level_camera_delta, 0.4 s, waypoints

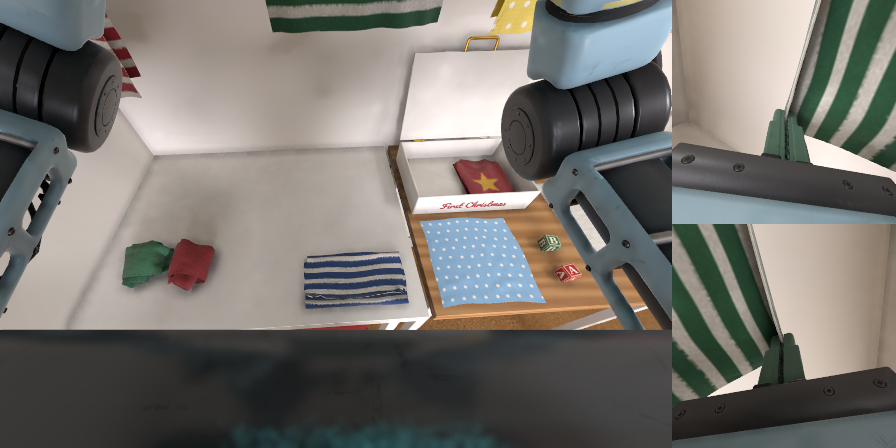R 120 -232 419, -5 -45 89, 4 -89 -45, 2. L -84 -236 412, -5 -45 89, -4 89 45, 2. Base. Head 0 55. Camera 736, 0 82 57, 100 0 0

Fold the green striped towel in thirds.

R510574501489500499498 L509574501489500499498 B500500500 E500499
